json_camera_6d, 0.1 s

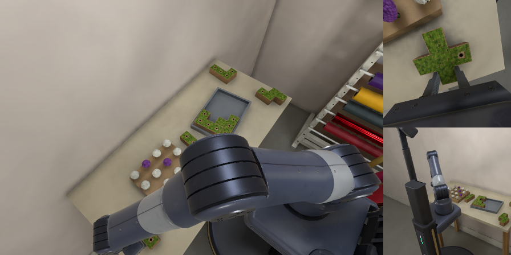R -182 353 644, 0 51 86, 70 61 -37, 38. Base. Camera 770, -1 -52 -86
{"arm": {"position": [-0.182, 0.353, 0.644], "rotation": [0.716, -0.600, 0.358, 0.698, 0.613, -0.370], "gripper": 0.038}, "base": [0.000, 0.000, 0.000]}

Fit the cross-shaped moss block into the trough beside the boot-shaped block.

{"arm": {"position": [-0.182, 0.349, 0.637], "rotation": [0.716, -0.599, 0.359, 0.698, 0.613, -0.370], "gripper": 0.028}, "base": [0.000, 0.000, 0.000]}
